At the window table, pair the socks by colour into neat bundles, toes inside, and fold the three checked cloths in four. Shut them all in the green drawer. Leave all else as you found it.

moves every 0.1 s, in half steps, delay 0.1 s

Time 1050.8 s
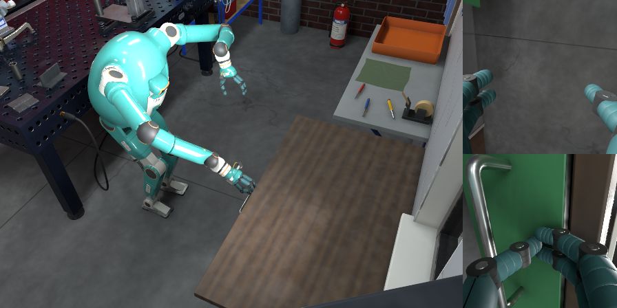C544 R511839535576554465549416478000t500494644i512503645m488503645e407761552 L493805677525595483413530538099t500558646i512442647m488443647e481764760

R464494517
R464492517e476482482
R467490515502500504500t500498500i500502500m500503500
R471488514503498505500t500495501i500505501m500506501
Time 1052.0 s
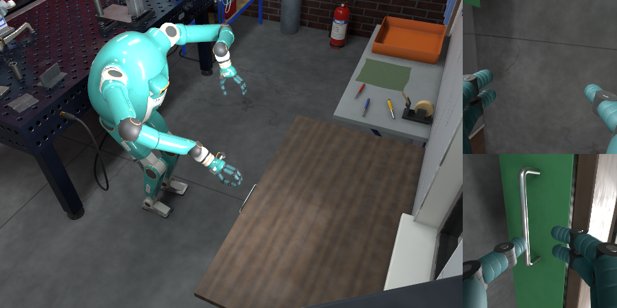C544 R491831543573561470557421477029t500476645i512522647m488522647e393748543 L493805677525595483413530538099t500558646i512442647m488443647e481764760

R473486513503498505500t500489500i500512500m500511500e484472494
R473486513503498505500t500497500i500503500m500503500e482476495
R469486514503498505500t500490500i500510500m500510500
R465490514502498508500t500497500i500503500m500503500
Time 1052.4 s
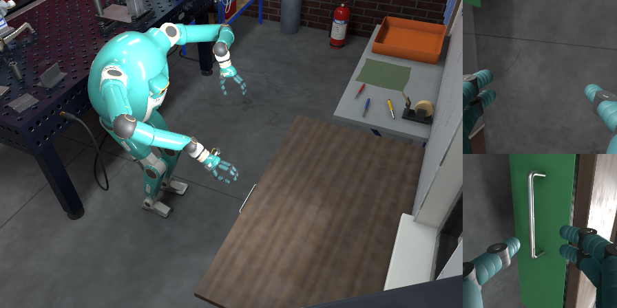C544 R486827546571564472560423476045t500468645i512530647m488530647e389742541 L493804677526595483413530538099t500558646i512442647m488443647e480764760

R463488515502496510500t500489500i500511500m500511500
R463486515503498507500t500497500i500504500m500503500
R464490517503498507500t500490500i500511500m500510500
R464488517503498507500t500497500i500503500m500504500
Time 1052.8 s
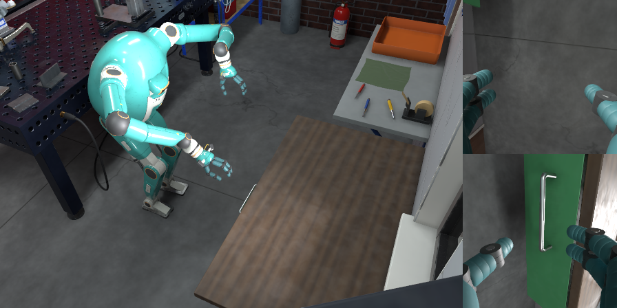C544 R477825549568569474565428476061t500460646i512538647m488538647e384738540 L493805677525595483413530538099t500558646i512442647m488443647e480764760

R466488516503498507500t500489500i500511500m500511500
R463488515502498510500t500497500i500503500m500504500e481474498
R464488517502498510500t500489500i500511500m500511500e482474500
R466488516503498507500t500496500i500504500m500504500e476480500
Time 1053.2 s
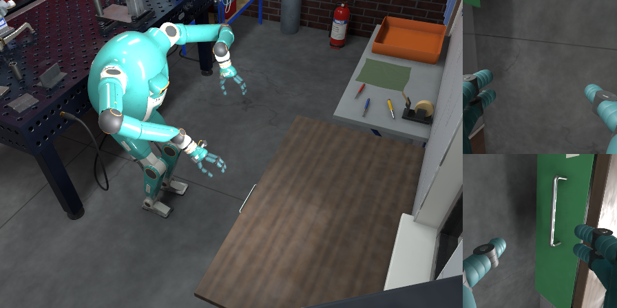C544 R469822553564573477569432476077t500452646i512546647m488546647e379733539 L493805677525595483413530538099t500558646i512442647m488443647e481764760

R465486514503498507500t500488500i500512500m500512500
R463492515503498507500t500497499i500504499m500503499
R471492514503498505500t500489499i500510499m500510499
R480494509503498505500t500491499i500508499m500508499
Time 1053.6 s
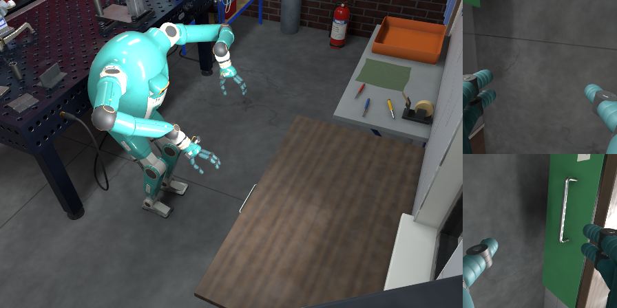C544 R461819556560577480573436475095t500443646i512555647m488555647e373730539 L493805677525595483413530538099t500558646i512442647m488443647e480764760

R491496504t500493500i500507500
hold
hold
R500500500
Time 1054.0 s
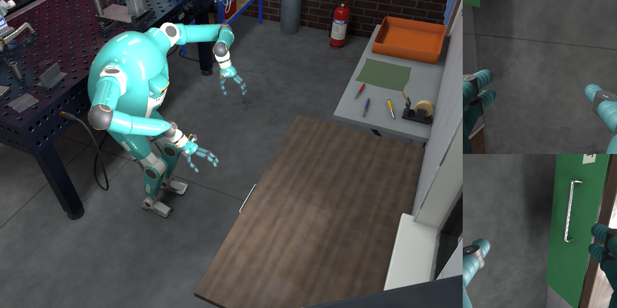C544 R458819557558579481575438475110t500436645i512563647m488563647e371729539 L493805677525595483413530538099t500558646i512442647m488443647e480764760

hold
hold
hold
hold
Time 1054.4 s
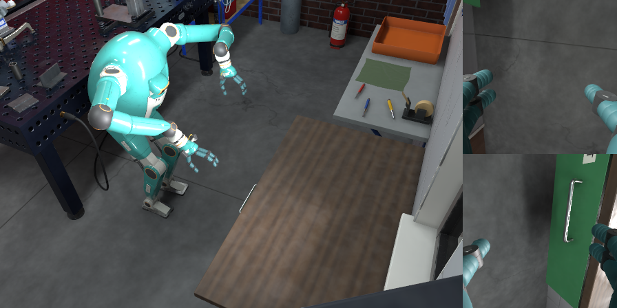C544 R458819557558579481575439475110t500436645i512563647m488563646e371729539 L493805677525595483413530538099t500558646i512442647m488443647e480764760

hold
hold
hold
hold
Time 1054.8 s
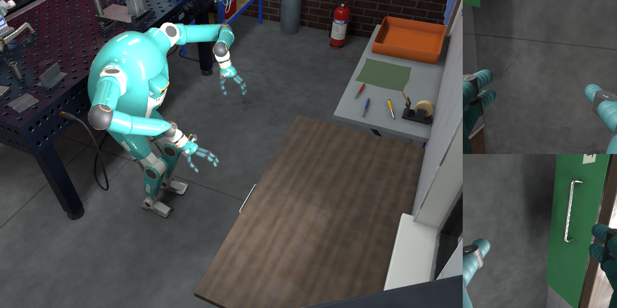C544 R458819557558579481575438475110t500436645i512563647m488563646e371729539 L493805677525595483413530538099t500558646i512442647m488443647e480764760

done
